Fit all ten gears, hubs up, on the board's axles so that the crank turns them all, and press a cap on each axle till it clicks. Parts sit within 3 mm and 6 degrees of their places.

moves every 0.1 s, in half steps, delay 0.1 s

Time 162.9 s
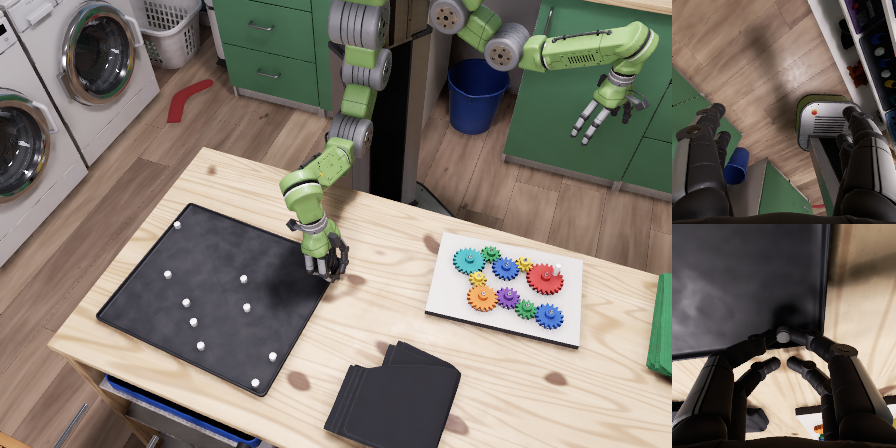C551 R483780444521597485557500582012t518485646i518514647m482510646r482488645e497745521 L662762538500600500414500450126t518574647i518426647m482426647r482574647e602726578

R498494502
R498490502
R500482502
R500468502
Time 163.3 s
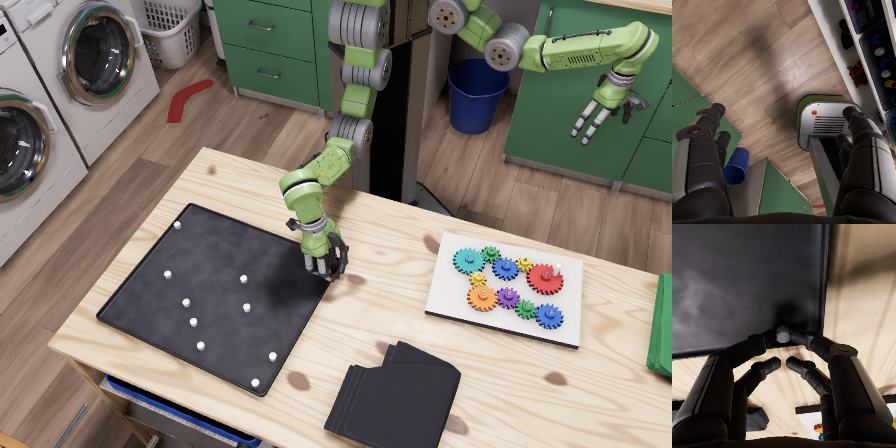C551 R483779444521597485557500582012t518485646i518514647m482509646r482489645e497744521 L662762538500600500414500450126t518574647i518426647m482426647r482574647e602726578

R502454500
R510440498
R521430494500502500500
R539432490
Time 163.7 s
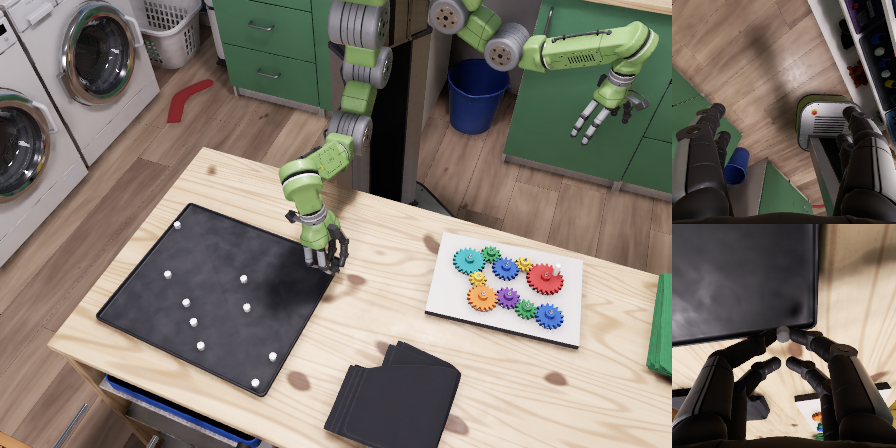C551 R484771444521597485557500582012t518485646i518514647m482509646r482489645e497740519 L662762538500600500414500450126t518574647i518426647m482426647r482574647e602726578

R554444485500504500500
R565462479500506498500
R573476478502506498500
R577488475500506498500
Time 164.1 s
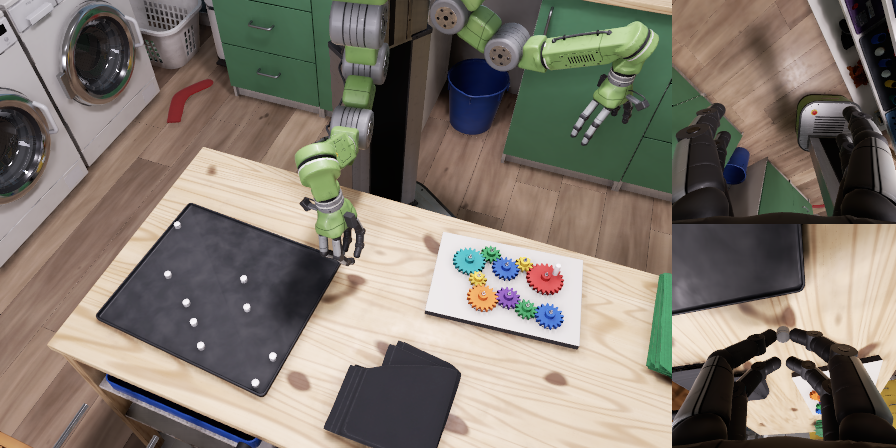C551 R494759441520597484559501580012t518485646i518514647m482509646r482489645e498735516 L662762538500600500414500450126t518574647i518426647m482426647r482574647e602726578

R577494477500506500500
R577498477500506500500
R579498477500506498500
R579500477500506498500
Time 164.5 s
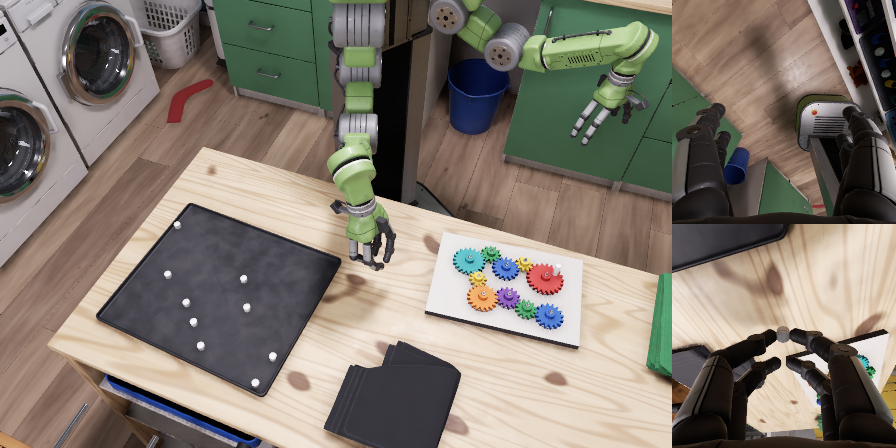C551 R510758435519597484563500578012t518485646i518514647m482509646r482489645e502736512 L662762538500600500414500450126t518574647i518426647m482426647r482574647e602726578

R579498475498506498500
R579498475498506498500
R577498477498506498500
R577498477500506500500
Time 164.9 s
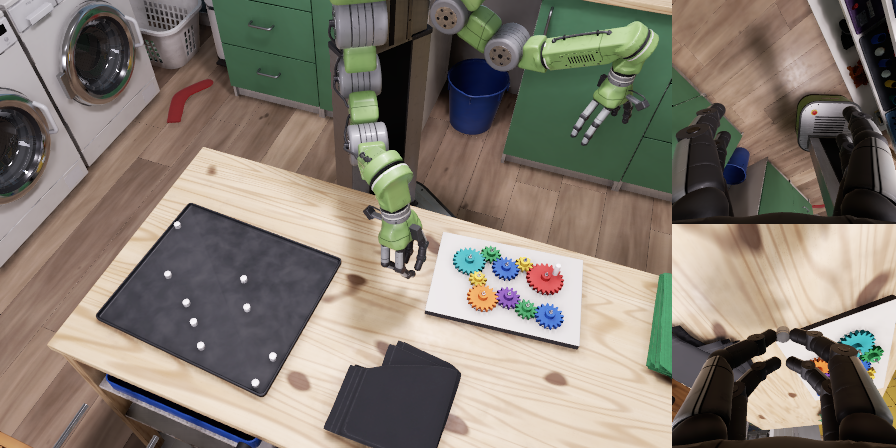C551 R527758430519597483566500575012t518485646i518514647m482509646r482489645e507738505 L662762538500600500414500450126t518574647i518426647m482426647r482574647e602726578

R577498477500506500500
R579496477500506498500
R577498477498506498500
R577498477498506498500
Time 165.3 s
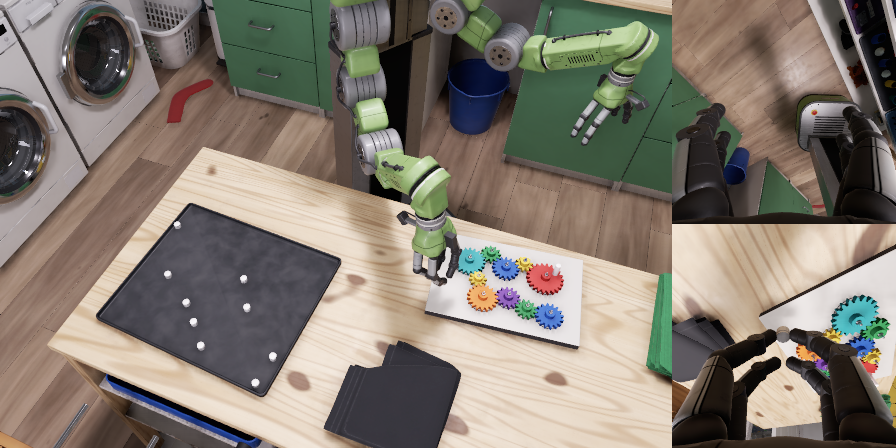C551 R543758425518597483569500572012t518485646i518514647m482509646r482489645e514738498 L662762538500600500414500450126t518574647i518426647m482426647r482574647e602726578

R577498477500506498500
R577498477500506498500
R577498475498506500500
R577498475498506500500
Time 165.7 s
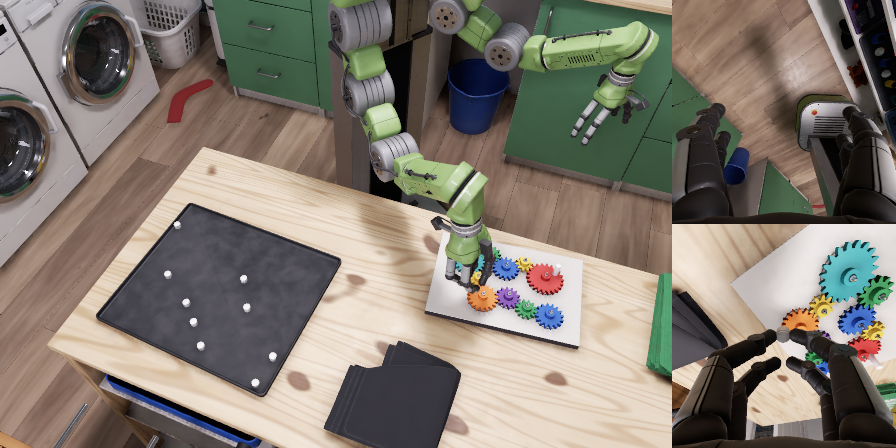C551 R560758419518597482573499569012t518485646i518514647m482509646r482489645e523736492 L662762538500600500414500450126t518574647i518426647m482426647r482574647e602726579

R577496477498506498500
R575498475498506498500
R577498475498506498500
R577500475498506498500
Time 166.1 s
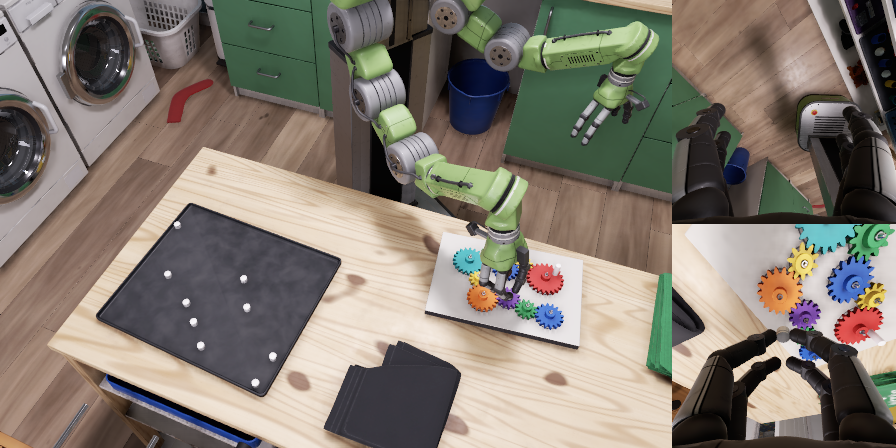C551 R576758414516597481576500566012t518485646i518514647m482509646r482489645e532732486 L662762538500600500414500450126t518574647i518426647m482426647r482574647e602726579

R577502477500506498500
R575508477500506498500
R571512476498506498500
R560522480
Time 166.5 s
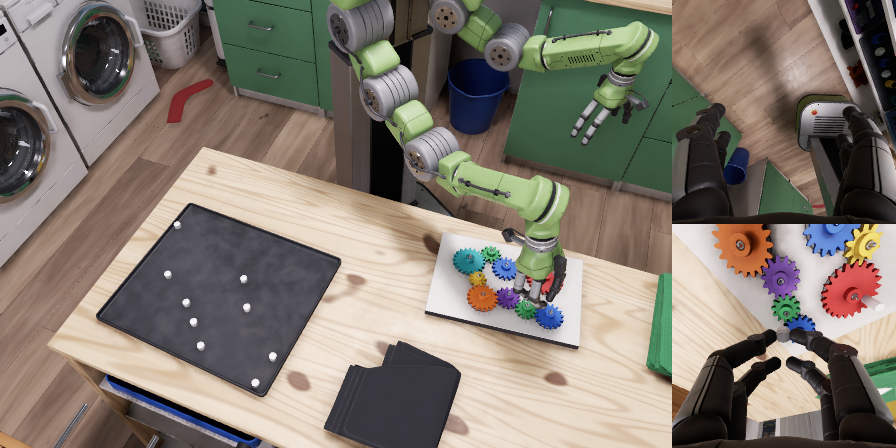C551 R592759409515597481578500562012t518485646i518514647m482509646r482489645e542723481 L662762538500600500414500450126t518574647i518426647m482426647r482574647e602726579

R544528485498504498500
R523528492
R506522497
R498512500
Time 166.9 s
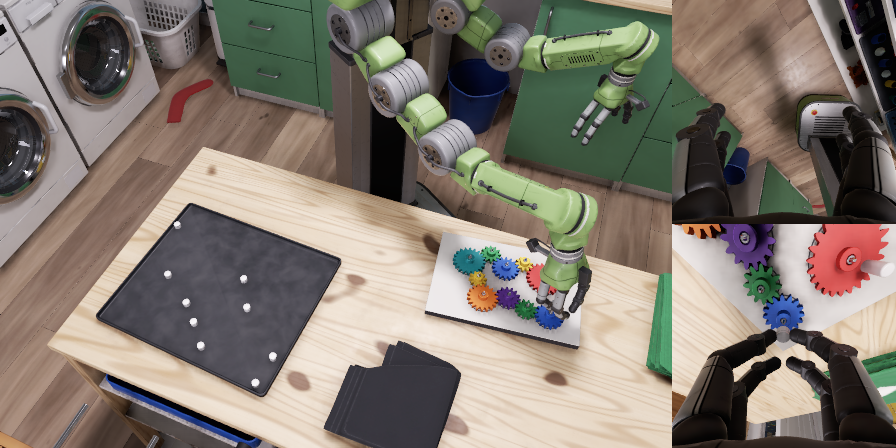C551 R603764405515597480580500560012t518485646i518514647m482509646r482489645e548717479 L662762538500600500414500450126t518574647i518426647m482426647r482574647e602726579

hold
hold
hold
hold
hold
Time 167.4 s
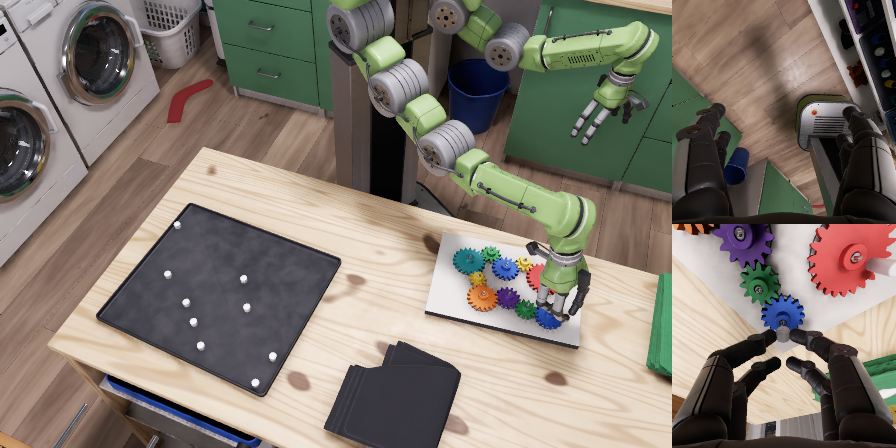C551 R603766405515597479580500560012t518485646i518514647m482509646r482489645e547718479 L662762538500600500414500450126t518574647i518426647m482426647r482574647e602726579

hold
R494498501
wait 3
R498502502
R496508503
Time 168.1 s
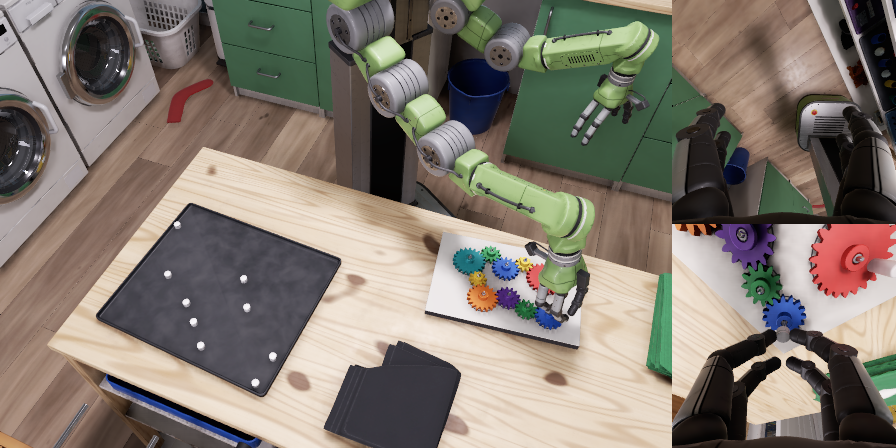C551 R602766405516597479580500560012t518485646i518514647m482509646r482489645e547718479 L662762538500600500414500450126t518574647i518426647m482426647r482574647e602726579

R497514505
R496514503
R498510502
R498506500
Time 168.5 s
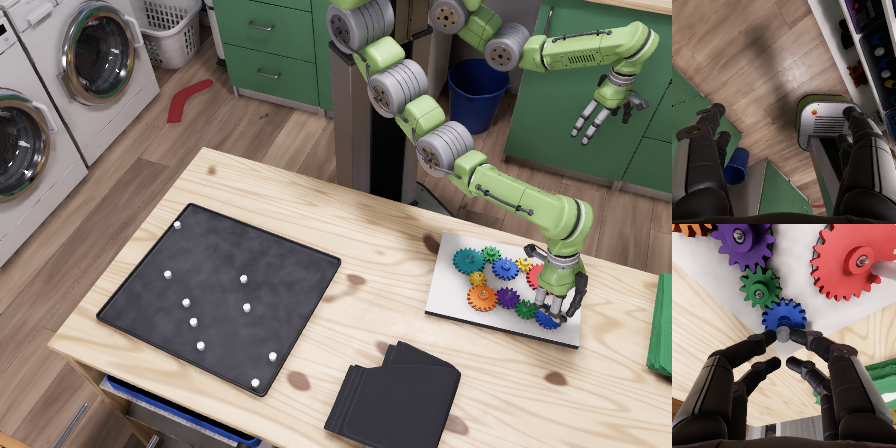C551 R602769405515597479580500560012t518485646i518514647m482509646r482489645e547719480 L662762538500600500414500450126t518574647i518426647m482426647r482574647e602726579

hold
R496500503
hold
hold
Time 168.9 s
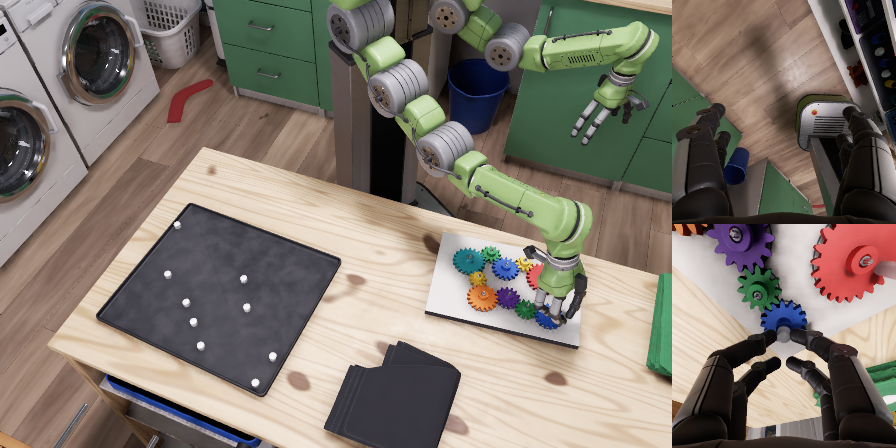C551 R602770405515597479580500560012t518485646i518514647m482509646r482489645e547719480 L662762538500600500414500450126t518574647i518426647m482426647r482574647e602726579

R498502500t500504499i500495498m500498499r500502499
R498504500t500509497i500488495m500492496r500509496
R498508500t500513495i500481492m500485493r500516493
R498514500t500514494i500478490m500485493r500515493
